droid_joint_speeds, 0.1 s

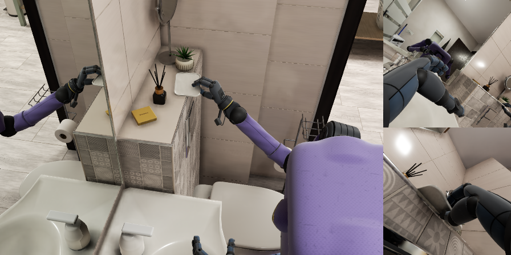R joints 18 23 26 101 -13 8 34, 560 -527 1135, 96 -28 1, -1 0 100, 0, tips 17 33 105, 26 47 106, 7 47 106. L joints -2 29 -18 144 15 -25 91, 400 103 1076, 33 -95 0, -92 -32 -24, 83, tips 17 11 104, 26 -92 107, 7 -92 107. Torso joints 334. Camera 364 656 1985, 13 -73 -67, -98 -18 0

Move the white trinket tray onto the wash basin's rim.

[0.00, 0.00, 0.00, 0.00, 0.00, 0.00, 0.00, 1.00, 0.000, 0.000, 0.000, 0.000, 0.000, 0.000, 0.000, 0.000, 0.000, 0.00, 0.00, 0.00, 0.00, 0.00, 0.00, 0.00, 0.00, 0.000, 0.000, 0.000, 0.000, 0.000, 0.000, 0.000, 0.000, 0.000, 0.000]
